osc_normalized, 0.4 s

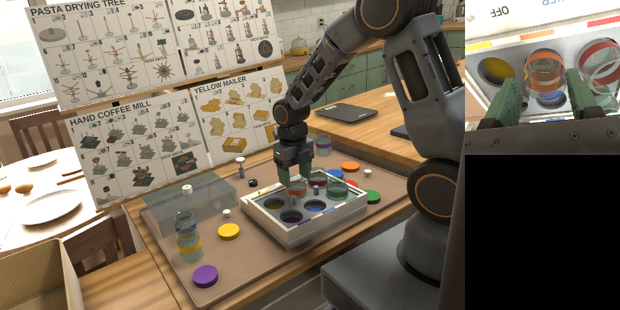R 438 56 108, 1 1 -100, 0 -100 -1, 57. Base. Camera -220 528 552, 83 -38 -41, -46 -88 -13

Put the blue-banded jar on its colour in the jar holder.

[0.096, 0.434, 0.144, -0.002, 0.008, 0.138, -0.37, 0.000, 0.000, 0.000]
